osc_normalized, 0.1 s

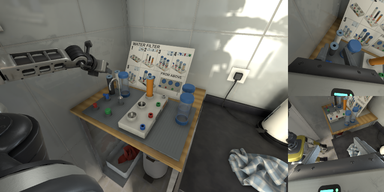R 387 -192 1177, 5 80 -59, 100 0 7, 110. L 433 605 1040, 71 36 -61, 45 -89 0, 46. Base. Head 41 35. Camera 107 57 1309, 62 53 -58, 65 -76 0

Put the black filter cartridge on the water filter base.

[0.000, 0.000, 0.000, 0.000, 0.000, 0.000, -1.00, 0.000, 0.006, -0.038, 0.000, 0.000, 0.000, 0.16, 0.000, 0.000, 0.000, 0.000, 0.000]
